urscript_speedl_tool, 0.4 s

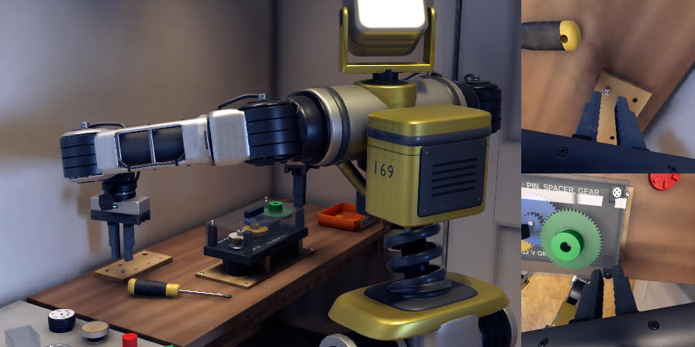R 86 473 1698, 0 100 0, 26 0 97, 13. L -282 543 1545, 0 100 -1, -93 0 36, 19. Base. Camera 600, 0 24 97, 100 0 0

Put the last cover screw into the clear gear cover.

speedl(in_tool([0.000, 0.000, 0.000, 0.00, 0.00, 0.00]), a=5) # right
rq_move(224) # right
speedl(in_tool([0.002, -0.002, 0.057, 0.00, 0.00, 0.00]), a=5) # left
rq_move(212) # left
set_base([0.000, 0.000, 0.000])
